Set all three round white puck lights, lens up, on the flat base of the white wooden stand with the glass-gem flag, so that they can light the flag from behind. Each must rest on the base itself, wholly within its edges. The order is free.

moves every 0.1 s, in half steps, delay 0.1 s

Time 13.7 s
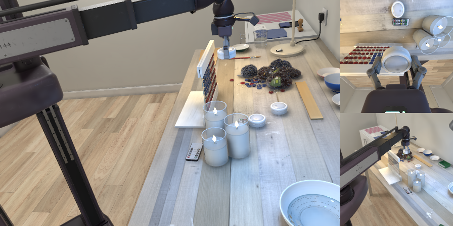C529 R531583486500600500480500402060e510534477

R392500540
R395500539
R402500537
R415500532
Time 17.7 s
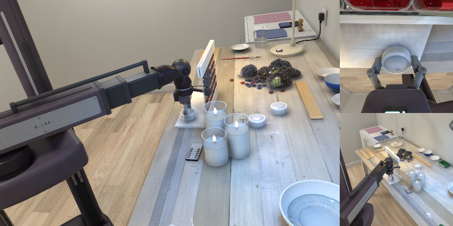C529 R494646500500600500480500402060e472597488

hold
hold
hold
R500500500500500500510
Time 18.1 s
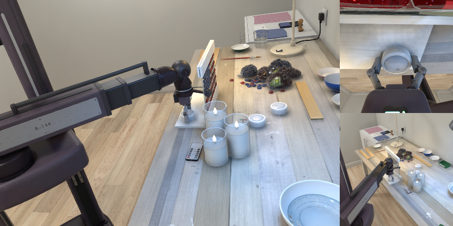C529 R494646500500600500480500402060e472597488

hold
hold
hold
hold
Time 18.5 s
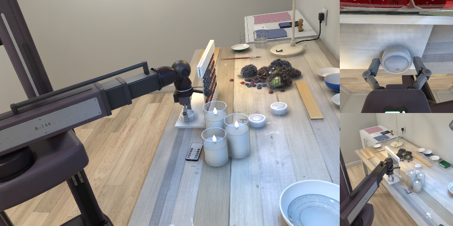C529 R494646500500600500480500402070e472597488

hold
hold
R500494500
R500484500e501484503
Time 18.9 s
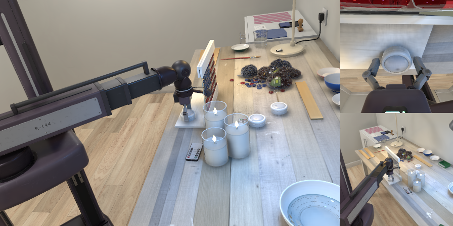C529 R494645500500600500480500402070e472596488

R500474500e501474503
R500464500e501466503
R500456500e502460501
R500450500e502456501
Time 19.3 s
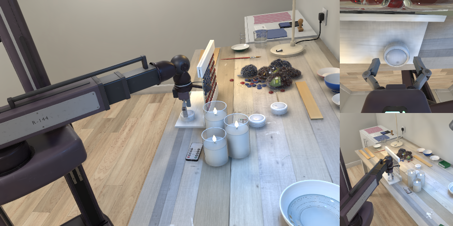C529 R494638500500600500480500402070e472589488

R500444500e502456501
R500444500e502456501
R501442498e502456501
R501444498e502458501
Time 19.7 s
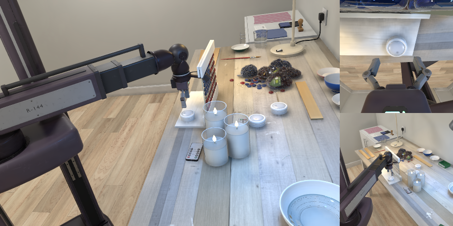C529 R494628500500600500480500402070e472579488

R500444500e501458503
R500442500e501458503
R500442500e501456503
R500442500e502458501
